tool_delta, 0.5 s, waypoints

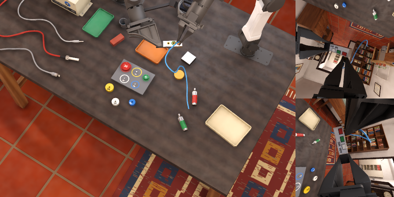R 23 1473 866, 29 33 -90, -2 -94 -35, 21. L 91 1451 861, -51 56 -66, 84 19 -50, 8. Camera 1799, -1 91 41, 100 1 0

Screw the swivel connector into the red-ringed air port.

R495495545500567501490 L502504509582496520492
